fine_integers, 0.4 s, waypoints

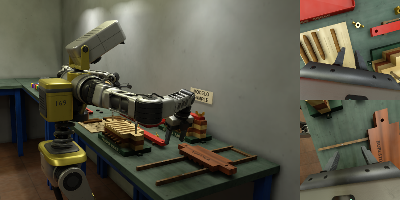R 353 -321 979, 0 30 -95, 100 0 0, 68. L 398 284 973, 21 -12 -97, -45 -89 1, 30. Base. Camera -404 -1316 1400, 52 83 -19, 85 -53 3
35285,-32058,97945,-20579,-20533,-3201,6777,39806,28442,97330,29674,-7077,3662,2979,0,0,0

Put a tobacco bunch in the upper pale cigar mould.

43401,-44020,95532,-20923,-20994,-2514,6777,48537,33196,92836,31184,-261,3072,2979,-1,0,0
